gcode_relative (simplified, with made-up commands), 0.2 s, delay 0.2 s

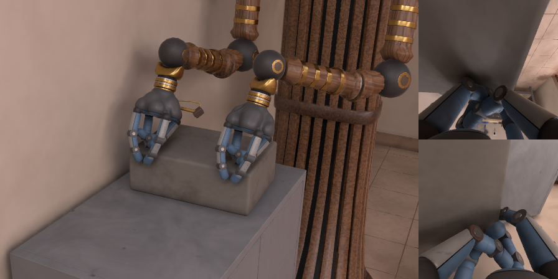R 678 -278 104, 46 -2 -89, 69 -62 37, 0, tips 0 37 114, 24 6 183, 6 23 182, 22 0 136. L 657 -33 103, 45 -8 -89, -61 70 -38, 0, tips 0 -37 114, -22 0 134, -10 -30 184, -26 -9 184. Camera 1856 452 722, -84 -39 -38, -44 90 3

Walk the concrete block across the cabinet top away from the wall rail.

T1 G91 G1 X-9.6 Y4.3 Z0.6 A-0.1 B0.1 C0.4 S0.0
T2 G91 G1 X-15.5 Y3.7 Z-0.7 A-0.2 B0.0 C0.8 S0.0
